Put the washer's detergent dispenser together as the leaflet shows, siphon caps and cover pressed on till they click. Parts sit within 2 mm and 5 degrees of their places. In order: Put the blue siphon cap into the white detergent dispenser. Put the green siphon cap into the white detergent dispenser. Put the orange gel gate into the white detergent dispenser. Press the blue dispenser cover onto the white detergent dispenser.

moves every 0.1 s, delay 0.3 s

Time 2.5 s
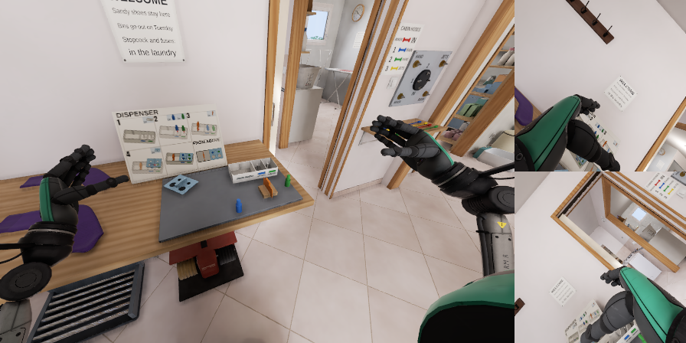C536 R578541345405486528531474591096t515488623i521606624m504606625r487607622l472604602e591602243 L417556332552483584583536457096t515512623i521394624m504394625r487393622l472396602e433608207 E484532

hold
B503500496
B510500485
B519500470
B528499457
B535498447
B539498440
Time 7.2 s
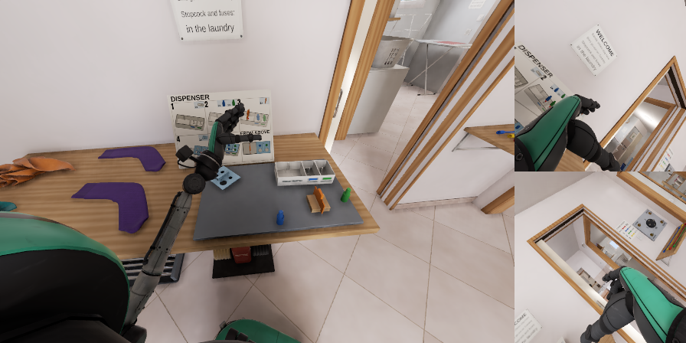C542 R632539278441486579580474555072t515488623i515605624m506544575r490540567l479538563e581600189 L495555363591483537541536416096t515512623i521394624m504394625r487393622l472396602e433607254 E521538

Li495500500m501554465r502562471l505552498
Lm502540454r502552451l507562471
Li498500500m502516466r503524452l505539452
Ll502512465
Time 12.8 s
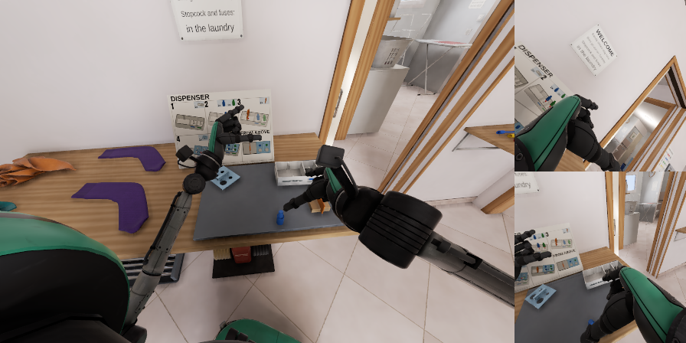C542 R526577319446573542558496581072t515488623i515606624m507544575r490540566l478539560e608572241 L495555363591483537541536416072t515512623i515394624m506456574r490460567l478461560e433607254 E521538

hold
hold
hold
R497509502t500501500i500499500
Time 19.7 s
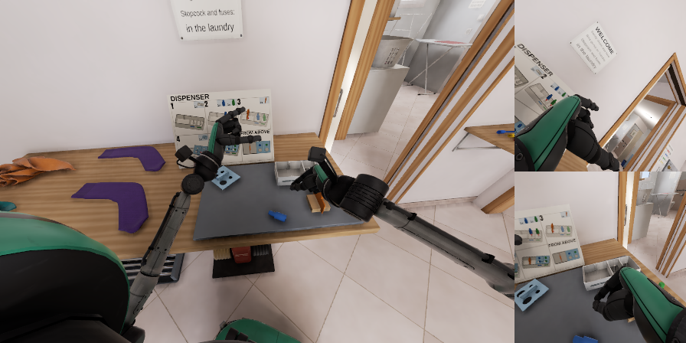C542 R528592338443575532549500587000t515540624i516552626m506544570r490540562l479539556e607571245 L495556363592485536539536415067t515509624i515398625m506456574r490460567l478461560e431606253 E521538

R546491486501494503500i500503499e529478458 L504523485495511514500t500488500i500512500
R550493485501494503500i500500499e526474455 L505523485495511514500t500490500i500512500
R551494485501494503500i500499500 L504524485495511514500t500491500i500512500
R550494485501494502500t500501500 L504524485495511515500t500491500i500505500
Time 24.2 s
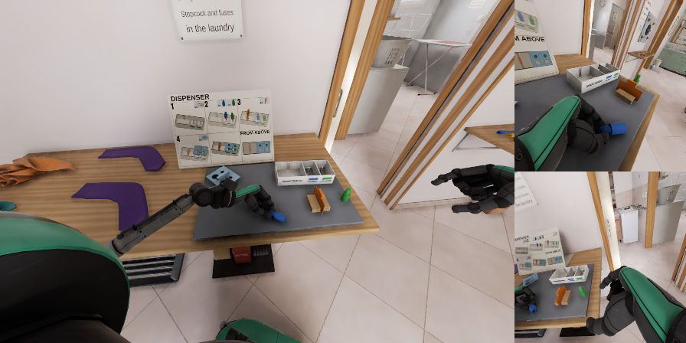C542 R606576313425565515519499598039t515509624i515584625m506543574r490540566l479539559e625544198 L509616332566568468456500410002t515465624i516442626m507456571r490460563l479461557e403588269 E521538

L499499500t502490497i502511496m500500497r500499497l500500498
L499493500501500501500i502510497l500499498
L500486500502500503500t501491498i501509497m500500497
L502477502503500506500t501492498m500500497r499499499l500499499
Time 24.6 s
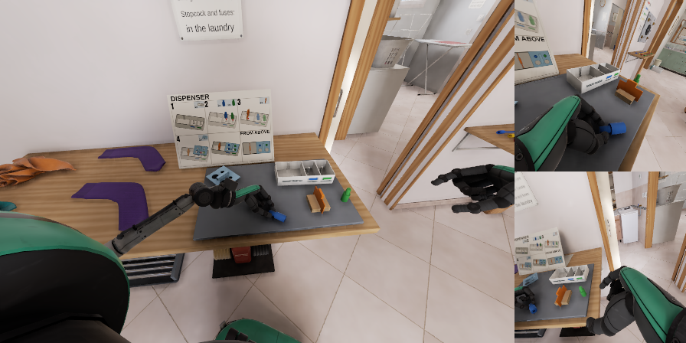C542 R606576313425565515519499598039t515509624i515584625m506543574r490540566l479539559e625544198 L509616332566568468456500410002t515465624i516442625m507456568r491460559l479460554e403588269 E521538

L505472504505501508500i501508497m500499498l500499499
L511474509507502512500i501508498r499499499
L517480515509502515500t501492498r500498499
L521484519510502516500r500499500
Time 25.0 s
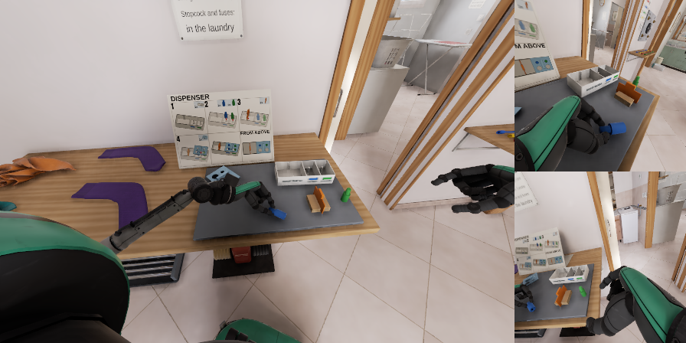C542 R606576313425565515519499598039t515509624i515584625m506543574r490540566l479539559e625544198 L509612332564571469456500410002t515466624i516442626m507456565r491459557l479459552e402587272 E521538

L522488520511502516500
L522489520511503516500
L522490520510503516500m500500501
L522490519510502516500t501493498
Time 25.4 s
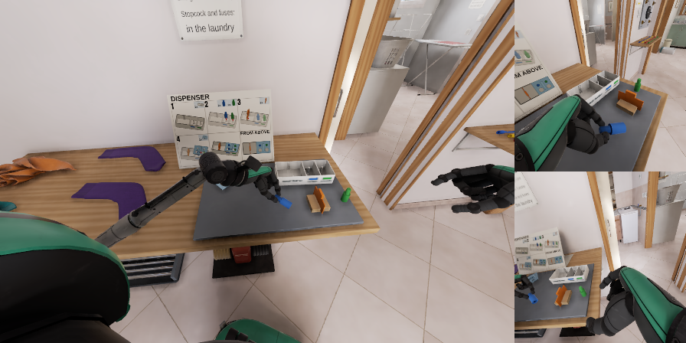C542 R606576313425565515519499598039t515509624i515584625m506543574r490540566l479539559e625544198 L515602338546586478453502412003t515466624i516441626m507455563r490457556l478458551e411586285 E521538

L523490519511502515500l500500501
L523490519511502515500
L522491519511502516500
L522491519511502516500
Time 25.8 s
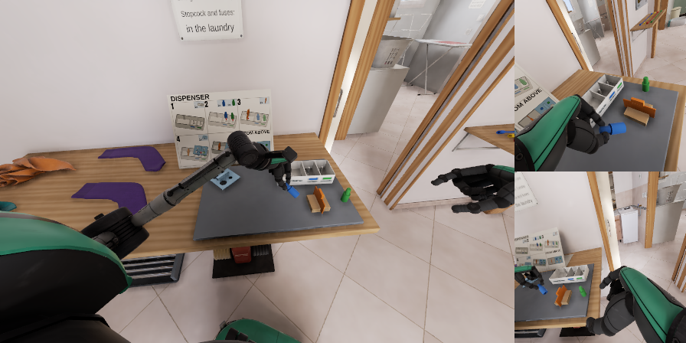C542 R606576313425565515519499598039t515509624i515584625m506543574r490540566l479539559e625544198 L523599347524597490449504414003t515466624i516441626m507455564r490458557l478458551e426584299 E521538

L523492519510502516500
L523492519510502516500
L523492519511502515500
L522492519511503515500
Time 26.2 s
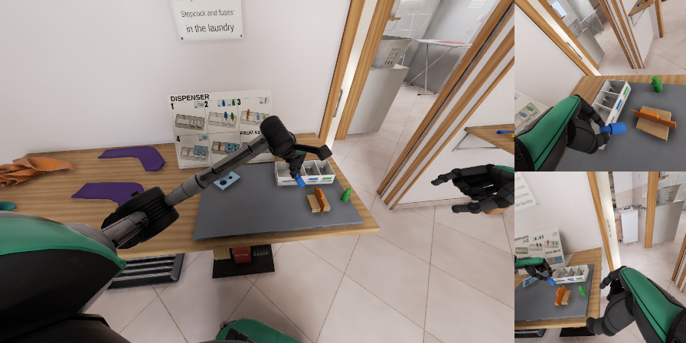C542 R606576313425565515519499598039t515509624i515584625m506543574r490540566l479539559e625544198 L531595356501600505445505416003t515466624i516442626m507455564r490457557l478458552e442579308 E521538

L522492519511503516500
L522493519511502516500
L522494519510502515500
L521496518510502514500
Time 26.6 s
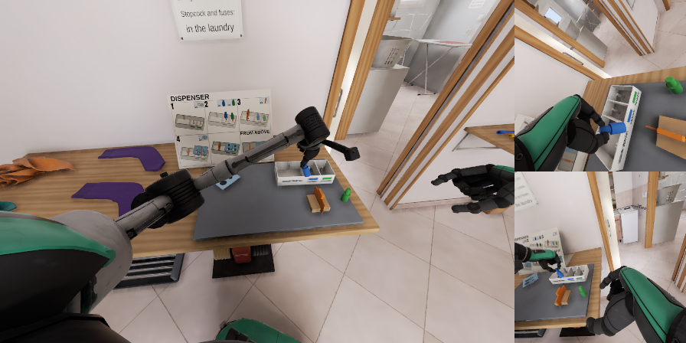C542 R606576313425565515519499598039t515509624i515584625m506543574r490540566l479539559e625544198 L539592364481597518442504418003t515466624i516442626m507455564r490457557l478458552e458571313 E521538

L519499516510503513500
L514507511508503511500
L508513506506502509500
L504515502504501506500
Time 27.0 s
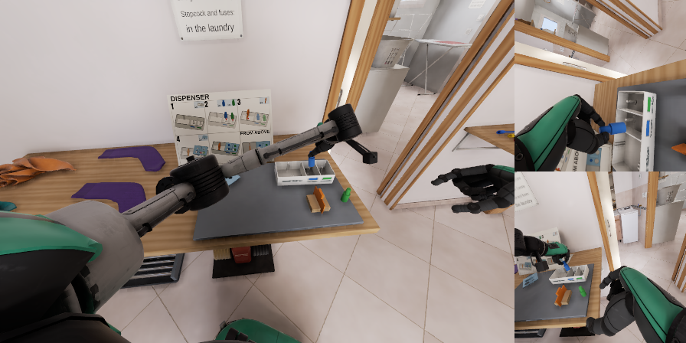C542 R606576313425565515519499598039t515509624i515584625m506543574r490540566l479539559e625544198 L548588374458584533439501421003t515466624i516442626m507455564r490457557l478458552e473562314 E521538

L501512500503501503500
L500507499
L500503500501500500500
L500501500
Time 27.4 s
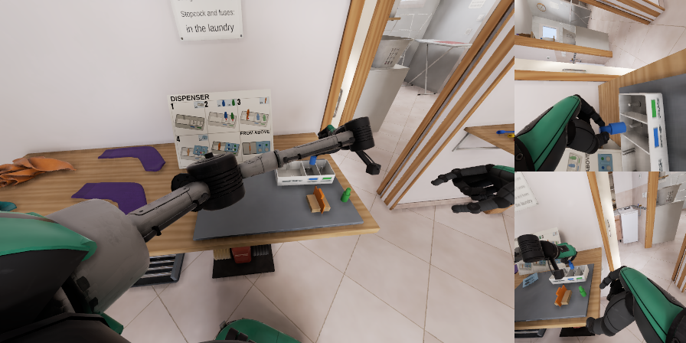C542 R606576313425565515519499598039t515509624i515584625m506543574r490540566l479539559e625544198 L552592378448574542437499422003t515466624i516442626m507455564r490457557l478458552e481559311 E521538

hold
hold
L499501500
L498503501501500499500
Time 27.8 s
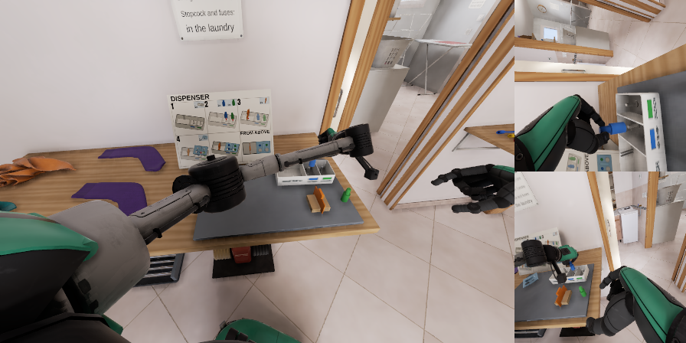C542 R606576313425565515519499598039t515509624i515584625m506543574r490540566l479539559e625544198 L552594378447573544437500423003t515466624i516442626m507455564r490457557l478458552e482560311 E521538

L497504502502500498500
L497504502502500498500
L497504502502500498500
L496504502502500498500
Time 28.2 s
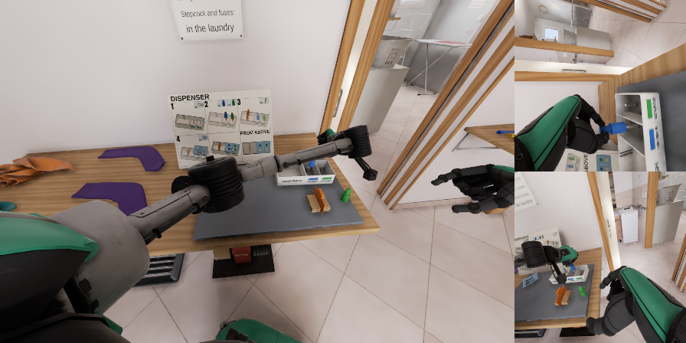C542 R606576313425565515519499598039t515509624i515584625m506543574r490540566l479539559e625544198 L551595378448573544437502423003t515466624i516442626m507455564r490457557l478458552e481561311 E521538

L497504501501500498500
L499504500
L499504500
L500503500
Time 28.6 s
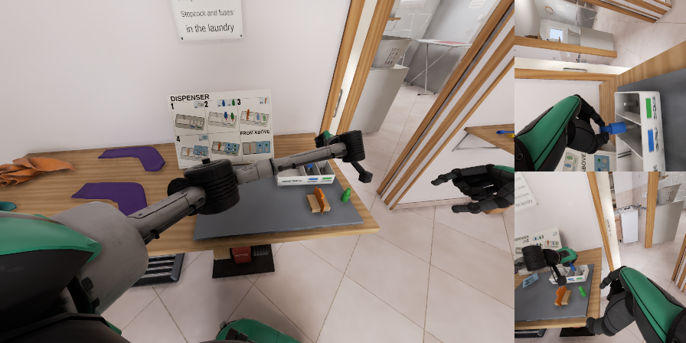C542 R606576313425565515519499598039t515509624i515584625m506543574r490540566l479539559e625544198 L550597379450573546437505423003t515466624i516442626m507455564r490457557l478458552e478563312 E521538

L500503500
L500503500
L500504500
L500505500
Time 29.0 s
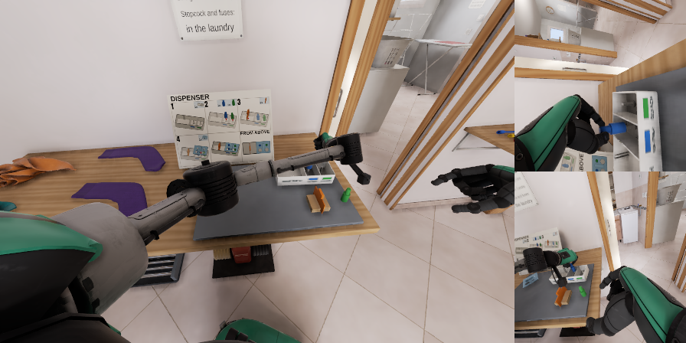C542 R606576313425565515519499598039t515509624i515584625m506543574r490540566l479539559e625544198 L550598379451574546437506423003t515466624i516442626m507455564r490457557l478458552e478564311 E521538

L500505500
L500505500
L500506500
L500506499
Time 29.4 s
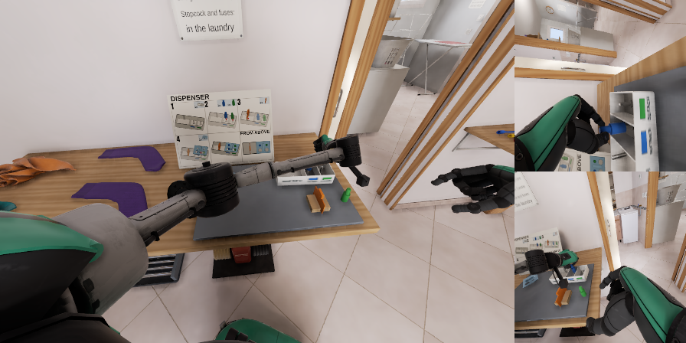C542 R606576313425565515519499598039t515509624i515584625m506543574r490540566l479539559e625544198 L550600379450574546437506423003t515466624i516442626m507455564r490457557l478458552e478564311 E521538

L500506499
L500506500
L500504500
hold
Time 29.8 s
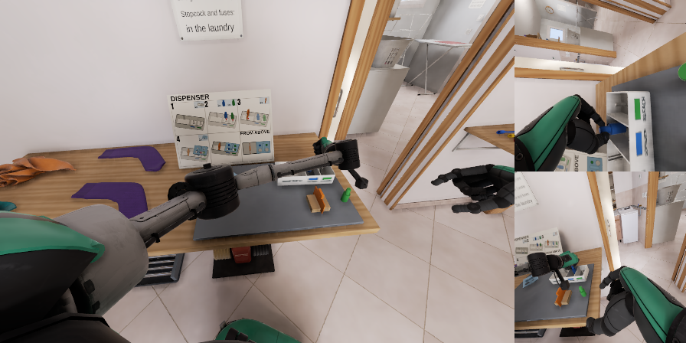C542 R606576313425565515519499598039t515509624i515584625m506543574r490540566l479539559e625544198 L550603379451574546437506423003t515466624i516442626m507455564r490457557l478458552e478565310 E521538

hold
hold
L500501500t501488496i502512496r500500501
L500503500t501483494i503517493r499500500
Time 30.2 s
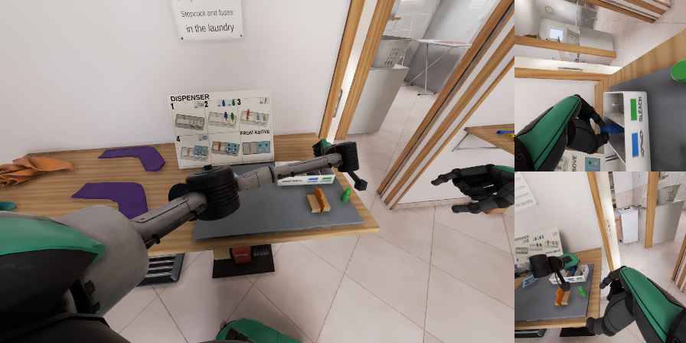C542 R606576313425565515519499598039t515509624i515584625m506543574r490540566l479539559e625544198 L550604379450574546437506423003t515466624i516442626m507455564r490457557l478458552e478566310 E521538

L500505500t502483494r500500499l501500499
L499506500t502482494i503518493m499500499
L499507500500500500500t503483494r500499499l500500499
L499509501m500500499
L499510501
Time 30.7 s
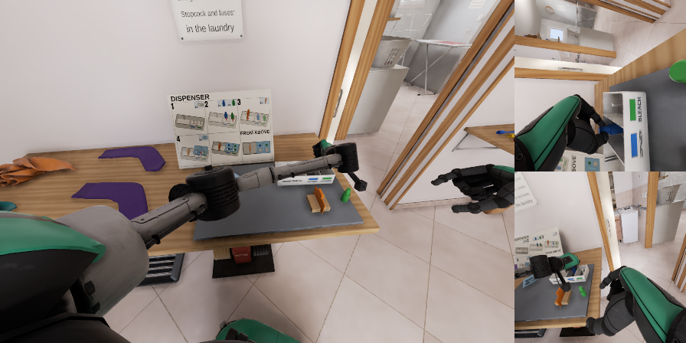C542 R606576313425565515519499598039t515509624i515584625m506543574r490540566l479539559e625544199 L550605379451574546437506423002t514465624i516442625m507455564r489458557l478458552e479566310 E521538

L500500501500500500500
Lt507483495i503517494
L499500502
hold
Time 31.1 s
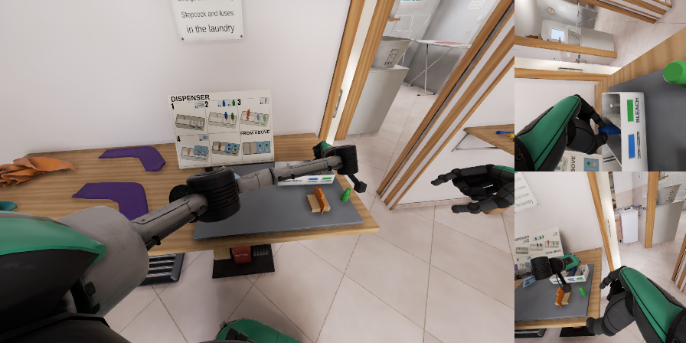C542 R606576313425565515519499598039t515509624i515584625m506543574r490540566l479539559e625544199 L551606379451573547436507423001t512465624i516443625m507455563r490457556l478458551e479567310 E521538

hold
hold
L499500501499500500500t504485495i502513495
Lt502494499i501505499
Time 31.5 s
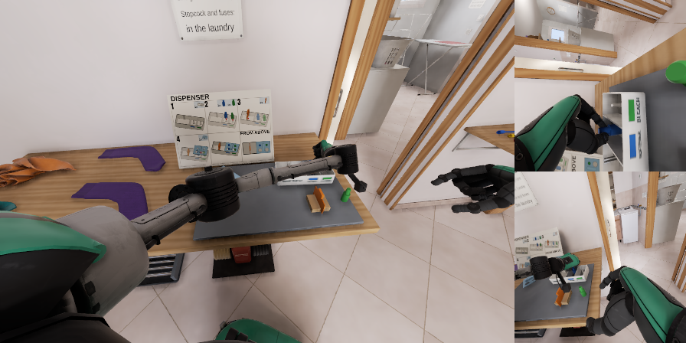C542 R606576313425565515519499598039t515509624i515584625m506543574r490540566l479539559e625544199 L550605379451573547436507423002t513466624i516443626m507455563r490457556l478458551e478566310 E521538

L499499501t500501500i500499500
L499498501t500501500i500499500
L499498501t500502500i499499500
Lt500502500i499498500
